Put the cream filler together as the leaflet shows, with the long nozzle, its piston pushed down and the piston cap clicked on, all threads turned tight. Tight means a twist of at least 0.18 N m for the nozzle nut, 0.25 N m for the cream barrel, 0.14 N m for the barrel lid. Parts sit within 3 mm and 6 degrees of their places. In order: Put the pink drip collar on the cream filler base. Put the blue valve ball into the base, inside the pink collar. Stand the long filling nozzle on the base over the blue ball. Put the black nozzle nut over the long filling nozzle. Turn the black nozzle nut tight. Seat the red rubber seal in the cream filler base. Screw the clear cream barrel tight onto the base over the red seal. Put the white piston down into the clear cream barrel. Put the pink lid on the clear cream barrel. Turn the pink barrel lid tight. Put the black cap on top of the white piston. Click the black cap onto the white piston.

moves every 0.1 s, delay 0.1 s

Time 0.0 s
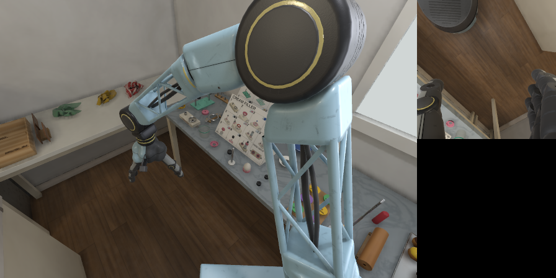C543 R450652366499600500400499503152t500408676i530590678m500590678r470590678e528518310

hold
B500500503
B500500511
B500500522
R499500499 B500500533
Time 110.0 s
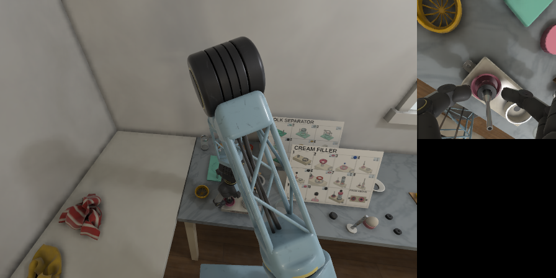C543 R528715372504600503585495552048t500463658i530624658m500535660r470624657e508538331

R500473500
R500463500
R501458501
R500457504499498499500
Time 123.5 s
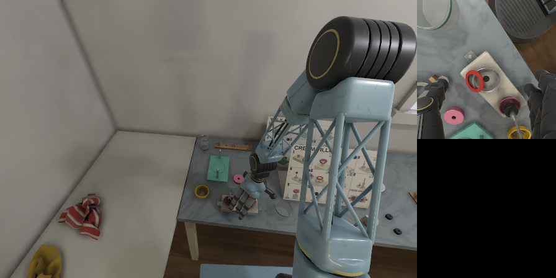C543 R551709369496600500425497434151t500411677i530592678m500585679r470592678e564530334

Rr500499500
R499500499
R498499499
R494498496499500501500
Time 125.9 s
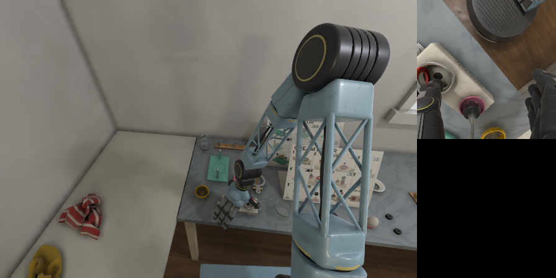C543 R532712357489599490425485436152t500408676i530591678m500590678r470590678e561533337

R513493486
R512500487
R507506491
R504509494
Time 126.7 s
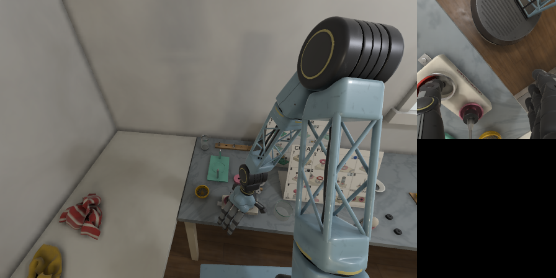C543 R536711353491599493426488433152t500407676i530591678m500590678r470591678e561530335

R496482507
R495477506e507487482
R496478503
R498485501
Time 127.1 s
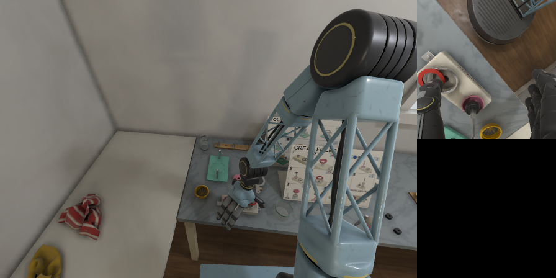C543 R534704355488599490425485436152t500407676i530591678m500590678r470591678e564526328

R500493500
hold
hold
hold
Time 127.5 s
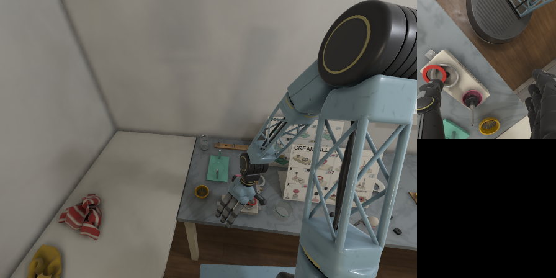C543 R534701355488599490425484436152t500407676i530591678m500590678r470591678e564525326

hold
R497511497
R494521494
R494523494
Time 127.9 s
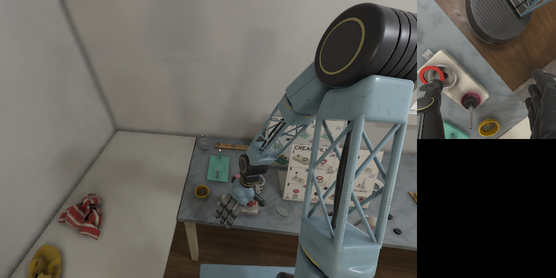C543 R533705353488599490425484436152t500407676i530591678m500590678r470591678e563527331

R497518497
R499514497
R498512498
R498509498
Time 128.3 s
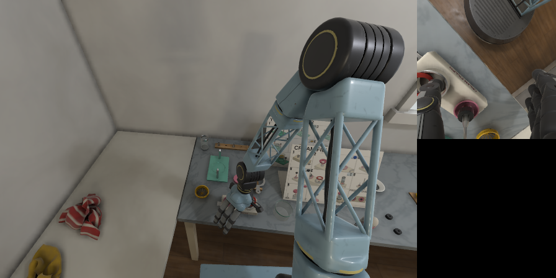C543 R532712352488599490425484436152t500407676i530591678m500590678r470591678e561532337

R498506498
hold
R500501500
R503495502t500502501
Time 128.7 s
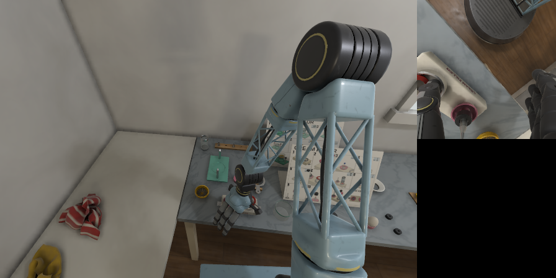C543 R531713352489599490425485436152t500406675i530591678m500590678r470591678e560533338

R506490506
R511491511
R513497514
R511504511
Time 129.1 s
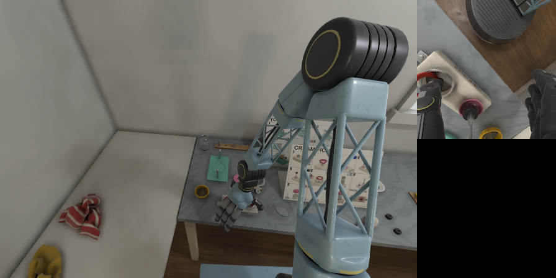C543 R535710355488599490425484436152t500408676i530591678m500590678r470591678e563531336

R506508506
R503508503
Rt500498499
R499499499
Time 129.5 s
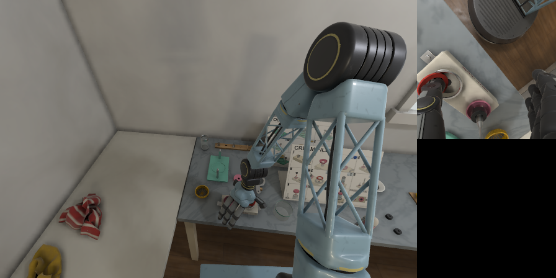C543 R537712358488599490425485436152t500411677i530591678m500590678r470591678e566533338

R496492496t500495498
R494483493
R493476492t500498499
R495476495t500501500
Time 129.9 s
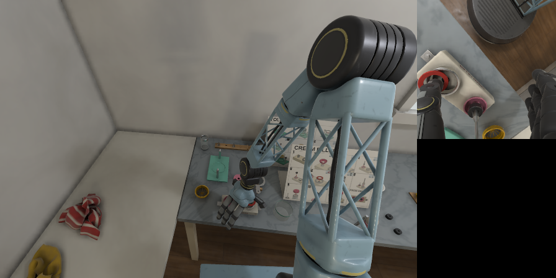C543 R535707356488599490425485436152t500406676i530591678m500590678r470591678e565530334

R498481498t500501500
R500489500
hold
hold
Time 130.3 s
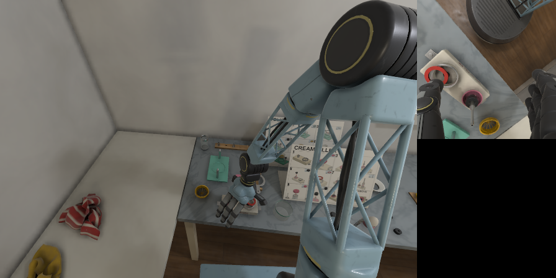C543 R534701355488599490425484436152t500408676i530591678m500590678r470591678e565525326

hold
R503505502
R505510504
R506513505
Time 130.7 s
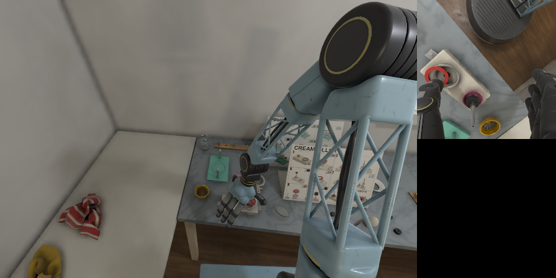C543 R535703356488599490425484436152t500407676i530591678m500590678r470591678e566526328

R505514504
R503514502
R501514500
R500511500
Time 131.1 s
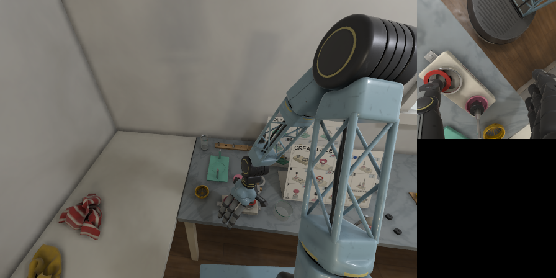C543 R537709356488599489425484436152t500407676i530591678m500590678r470591678e567531334

R499508499
R498504499
R496502497
R495502496
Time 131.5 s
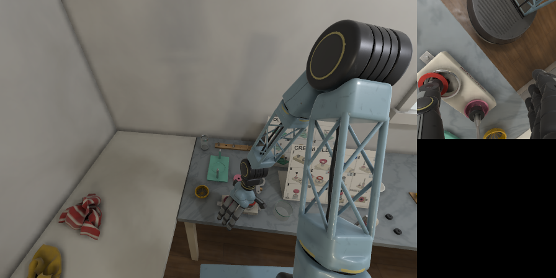C543 R536711356488599490425484436152t500407676i530591678m500590678r470591678e566532336

R494502496
R494501496
R494500496
R495499496
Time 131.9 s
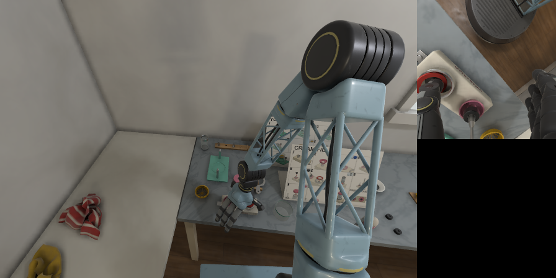C543 R533712354488599490425484436152t500407676i530591678m500590678r470591678e563532337

R496499497
R498497499
R501494501
R504488502e501491489
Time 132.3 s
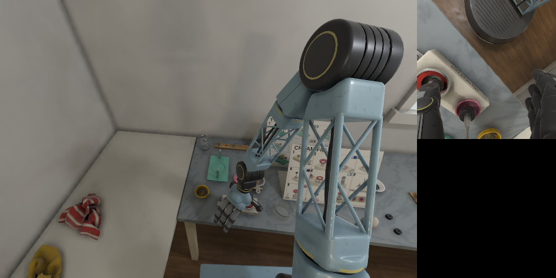C543 R533710354488599490425484436152t500407676i530591678m500590678r470591678e563531336

R505484502e502488484
R503482502e504488482
R502483502e505489483
R501489501
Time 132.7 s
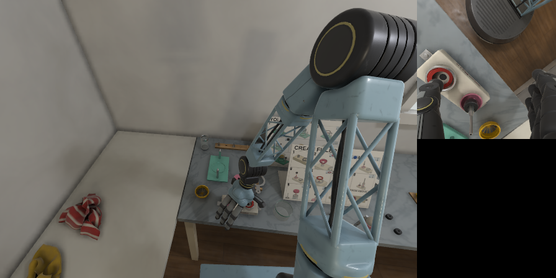C543 R534703355488599490425484436152t500407676i530591678m500590678r470591678e564526329

R501496500
hold
hold
R504503504
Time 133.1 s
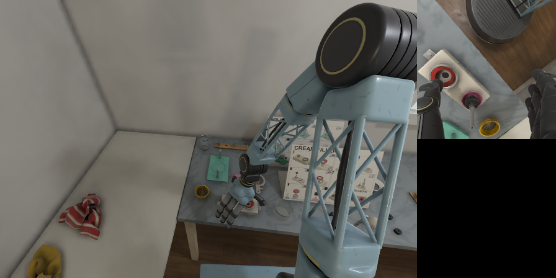C543 R534702355488599490425484436152t500407676i530591678m500590678r470591678e564526328

R507506507
R507510507
R504512505
R501513502
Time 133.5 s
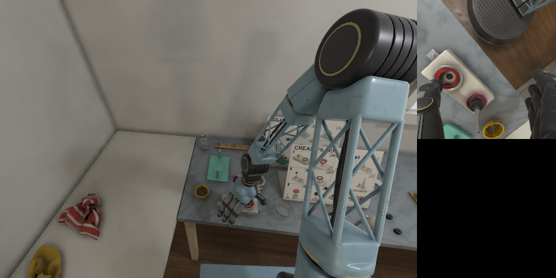C543 R537706357488599490425484436152t500407676i530591678m500590678r470591678e566529332

R500513501
R500512500
R501512500
R501512500
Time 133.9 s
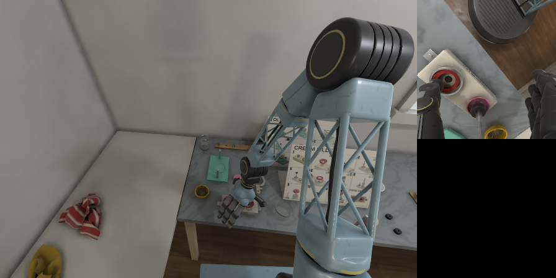C543 R537710358489599491425486436152t500408676i530591678m500590678r470591678e564531336

R502512502t500499500
hold
R501503501t500496499
R499498499
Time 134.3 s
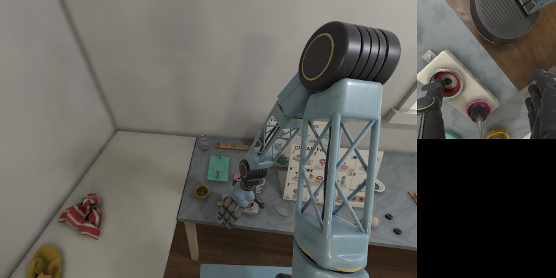C543 R537712358490599491425487436152t500411677i530591678m500590678r470591678e563533338

R497491496t500495498
R495484494t500495498
R494478494t500499499
R495478495
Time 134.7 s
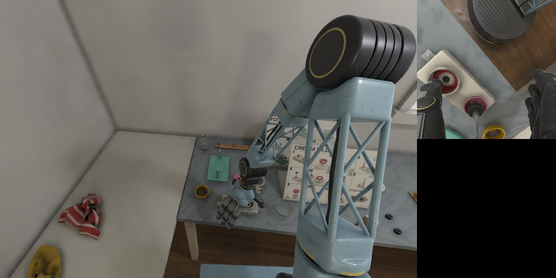C543 R535706356488599490425485436152t500406675i530591678m500590678r470591678e564528332

R497481497t500502500
R499489499
hold
R500500500
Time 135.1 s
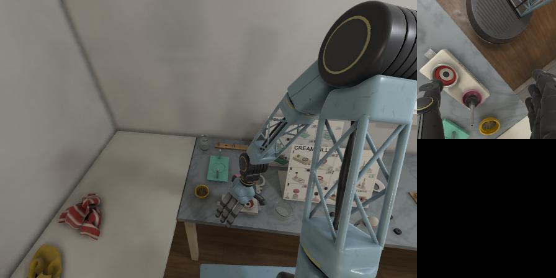C543 R534701355488599490425484436152t500408676i530591678m500590678r470591678e565525327

hold
R500501500
R500507503
R499513507
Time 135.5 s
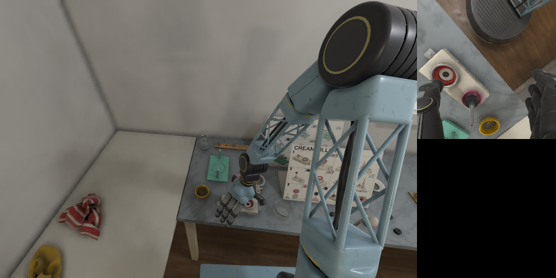C543 R534702355488599490425484436152t500408676i530591678m500590678r470591678e565525327

R499519507
R499520506
R500519505
R500515504
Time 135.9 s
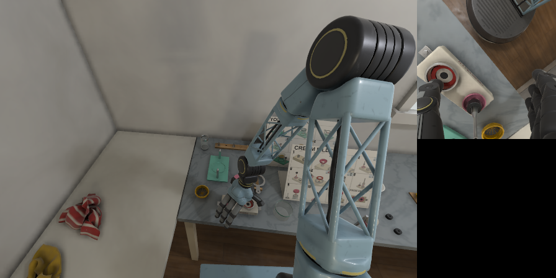C543 R534710358488599489425484436152t500408675i530591678m500590678r470591678e564532336

R499510503
R499506503t500499500
R499500499
R501494494t500498500
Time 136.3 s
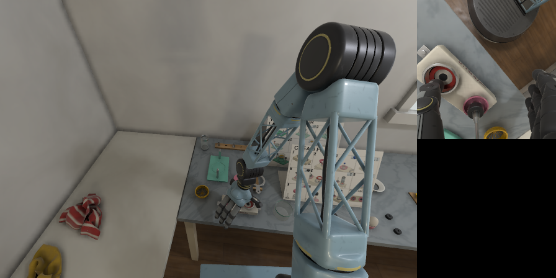C543 R534712359490599491424486437152t500409676i530591678m500590678r470591678e562533339

R504493486
R505496481
R503503485t500501500
R501508491
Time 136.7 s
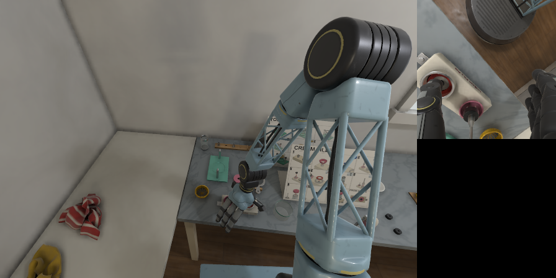C543 R535710353488599490425485436152t500406676i530591678m500590678r470591678e564531335

R500508495
R500505497
R500499502
R500491507t500502501
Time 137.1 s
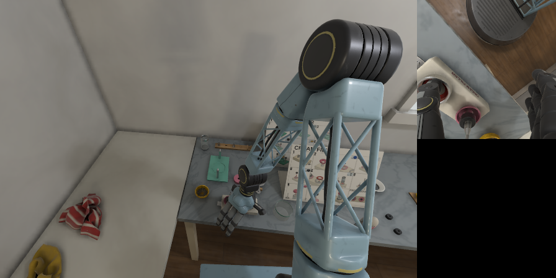C543 R535712351489599491425486435152t500406675i530591678m500590678r470591678e562532336

R499482510e508490486
R498477509
R498477506
R499481502
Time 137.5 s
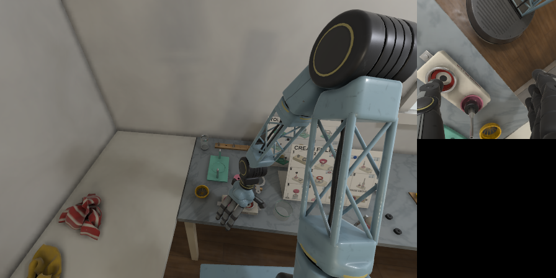C543 R534704355488599490425484436152t500407676i530591678m500590678r470591678e564526329

R500489500
hold
hold
hold
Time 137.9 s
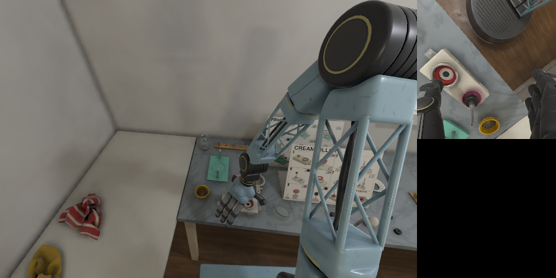C543 R534701355488599490425484436152t500407676i530591678m500590678r470591678e565525326

R500498500t500502500i500498500m500498500r500498500
R500497502t500505500i500494500m500495500r500495500
R498494508t500508500i500491500m500492500r500492500
R495492516t500510500i500490500m500490500r500490500
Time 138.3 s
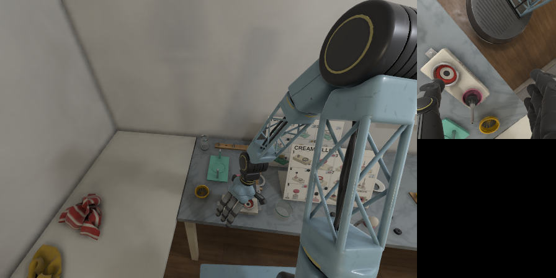C543 R534700356488599490425484436149t500412676i530585679m500585678r470585678e565524326

R491491528501501499500t500511500i500490500m500490500r500490500
R488493538501501498500t500509500i500490500m500490500r500489500
R485495546t500507500i500490500m500490500r500489500
R484496551502501499500t500506499i500490499m500490499r500489499
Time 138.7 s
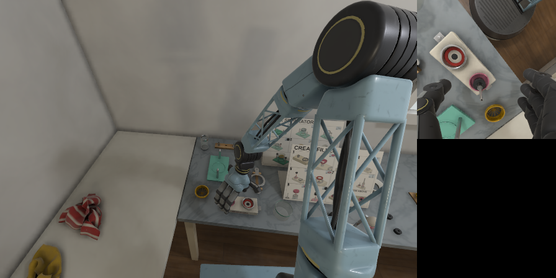C543 R529696371490599491424486436125t500424677i530572679m500572679r470572678e562526329

R484497553502501498500t500506500i500490500m500489500r500489500
R482497553502501498500t500507500i500489500m500489500r500489500e483514520
R481498553t500508500i500489500m500489500r500489500e483516521
R482498553502501499500t500509500i500489500m500489500r500488500e485517521
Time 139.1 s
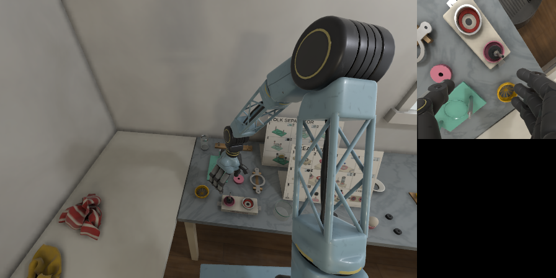C543 R522695394491599492423488437105t500431676i530559678m500559678r470558678e556532338

R483498553503501498500t500509500i500489500m500489500r500488500
R483498553t500510500i500489500m500489500r500490500
R483498552502501498500t500510500i500495500m500495500r500495500
R484497553502501498500t500510500i500495500m500495500r500496500
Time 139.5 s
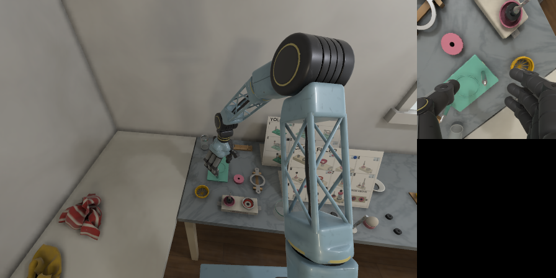C543 R516694413493600494422491438085t500439676i530548678m500548678r470547678e552539345

R483497553t500510499r500498500
R483498553502501499500t500510500
R483498553503501498500t500499500r500499500
R482497552503501498500t500501500
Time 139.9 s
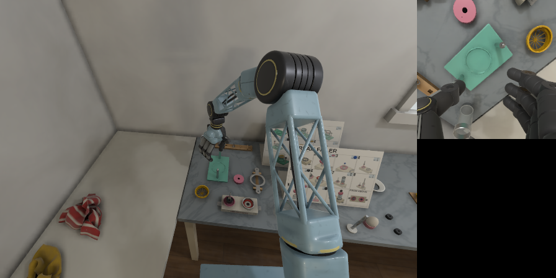C543 R507693439496600496421495439071t500450676i530545678m500545678r470545678e544553357

R482497552t500503500
R483498553502501499500t500502500
R485499552503501498500
R484498547t500502500
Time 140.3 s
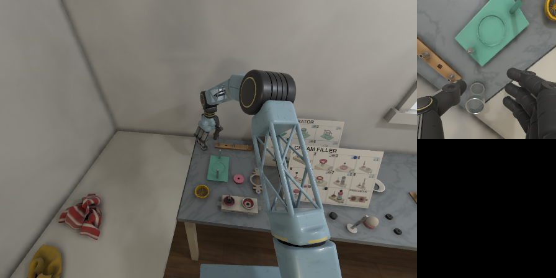C543 R500692461499600498420498440071t500451676i530545678m500545678r470545678e538569367

R486498538502501499500t500501500
R490499529
R495499518
R499499510t500502500
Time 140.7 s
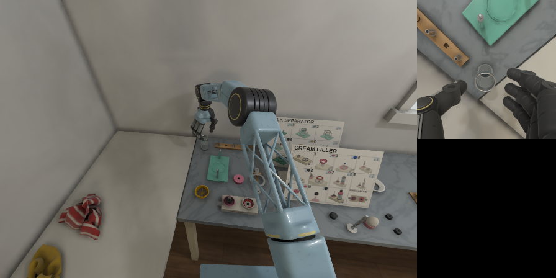C543 R496691473499600499420499441070t500452676i530545678m500545678r470545678e534580372

R499500503
R499500500
hold
hold
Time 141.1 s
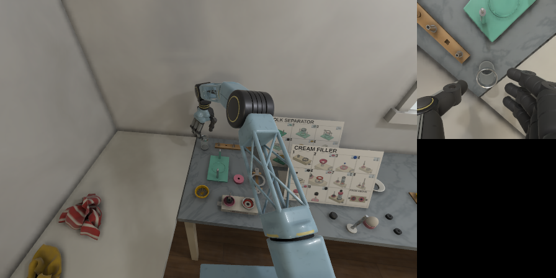C543 R496691475499600499420499440068t500453676i530545678m500545678r470545678e533583373

hold
hold
R499514500
R498528499
R499533499500500499500
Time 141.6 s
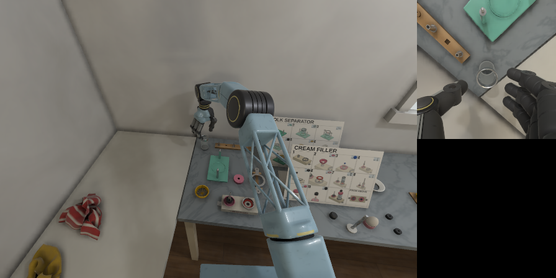C543 R496695475499600500420499440068t500453676i530545678m500545678r470545678e532586374

R500525500
R500517500
R500512500
R500507500
